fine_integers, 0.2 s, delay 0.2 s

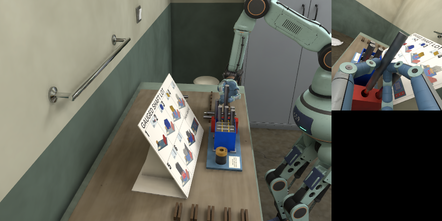R 441 8 173, 49 87 -2, 87 -49 0, 8, tips 0 -21 146, 5 5 143, -6 5 143. Base. Camera 873 1106 750, -15 -87 -47, -98 18 -3
44141,790,17256,-15960,-9316,-15575,771,0,-2105,14591,459,523,14330,-559,508,14262,0,0,0

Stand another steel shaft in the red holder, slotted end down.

43907,376,16295,-15522,-9014,-15945,989,0,266,13285,-1632,-944,12487,1501,-905,12510,22,13,-2
